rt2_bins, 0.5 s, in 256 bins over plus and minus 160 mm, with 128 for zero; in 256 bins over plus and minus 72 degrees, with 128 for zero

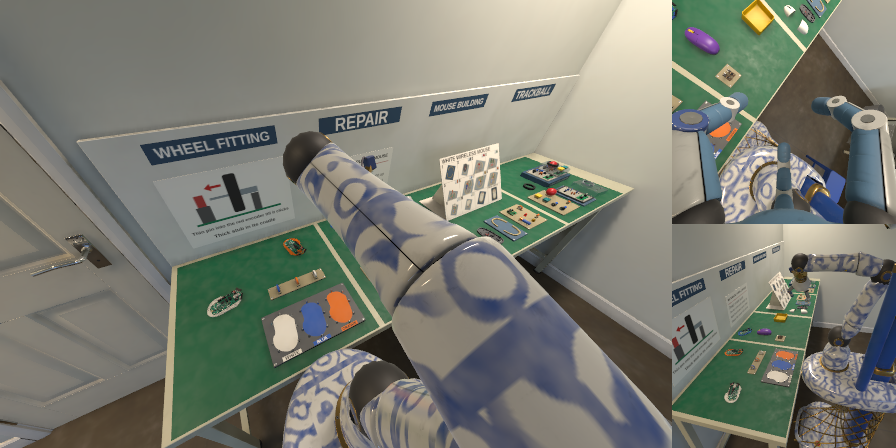R 277 -153 1242, 1 -66 -75, -98 -16 13, 77, tips 0 -53 147, 37 22 145, -38 22 145. Base. Camera 15 112 1563, 67 -35 -66, -46 -89 0

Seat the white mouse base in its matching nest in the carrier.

0 176 199 90 154 110 163 174 128 142 118 120 124 121 136 124 121 128 128 128
